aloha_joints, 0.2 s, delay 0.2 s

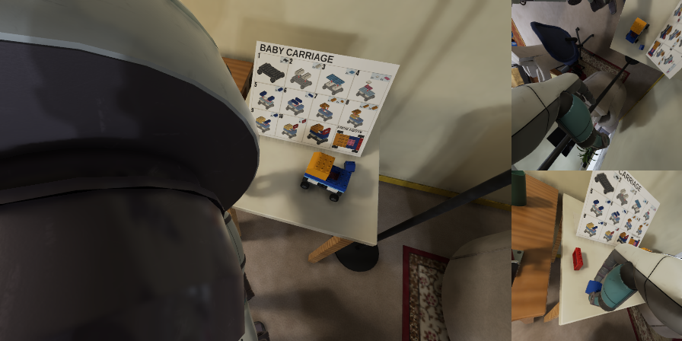R joints 22 -12 -89 109 -34 -103 55, 171 379 816, 0 -1 -100, 94 35 0, 13, tips 21 34 153, 23 80 154, 9 55 80. L joints 21 131 19 121 -42 43 58, 612 270 1408, 90 -3 -44, 36 63 69, 53, tips 22 -8 153, 21 -108 154, 9 -54 93. Torso joints 496. Base. Head 67 62. Camera 129 60 1445, 18 44 -88, 92 -38 0
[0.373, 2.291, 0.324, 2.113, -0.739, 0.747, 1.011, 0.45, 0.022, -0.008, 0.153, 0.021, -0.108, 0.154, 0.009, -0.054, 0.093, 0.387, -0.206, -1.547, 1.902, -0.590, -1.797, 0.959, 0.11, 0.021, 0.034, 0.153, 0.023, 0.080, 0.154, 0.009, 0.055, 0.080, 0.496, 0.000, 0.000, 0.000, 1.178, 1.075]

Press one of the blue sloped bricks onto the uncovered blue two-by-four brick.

[0.373, 2.292, 0.326, 2.111, -0.738, 0.748, 1.011, 0.45, 0.022, -0.008, 0.153, 0.021, -0.109, 0.154, 0.009, -0.054, 0.093, 0.560, -0.189, -1.454, 2.028, -0.392, -1.872, 0.855, 0.00, 0.024, 0.056, 0.146, 0.027, 0.058, 0.147, 0.009, 0.055, 0.080, 0.496, 0.000, 0.000, 0.000, 1.177, 1.075]
